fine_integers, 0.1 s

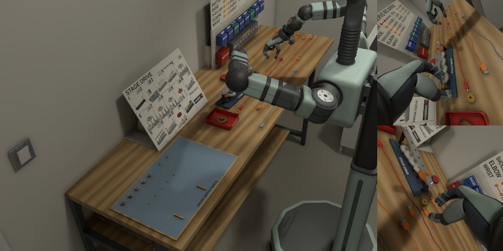R 476 -341 137, 0 0 -100, 96 29 0, 26, tips 12 20 105, 20 59 105, 6 58 106, -8 34 55. L 497 -24 139, 0 0 -100, -45 89 0, 40, tips 13 -13 105, 20 -65 105, 6 -66 106, -9 -34 55. Base. Camera -230 1447 1203, 45 -65 -62, -85 -53 -7
47633,-34142,13695,-18729,-25182,-51,2629,1243,1959,10477,1987,5866,10536,565,5829,10559,-822,3363,5545,49676,-2421,13869,-7285,30540,-71,4033,1284,-1256,10479,1998,-6546,10526,567,-6553,10562,-854,-3370,5529,0,0,0

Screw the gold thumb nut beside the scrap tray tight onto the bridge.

47659,-34169,13680,-18729,-25184,-45,2619,1240,1940,10478,1985,5873,10535,516,5838,10565,-820,3364,5556,49718,-2442,13846,-7298,30540,-79,4055,1298,-1177,10476,1996,-6565,10523,565,-6559,10558,-852,-3370,5540,-400,92,513
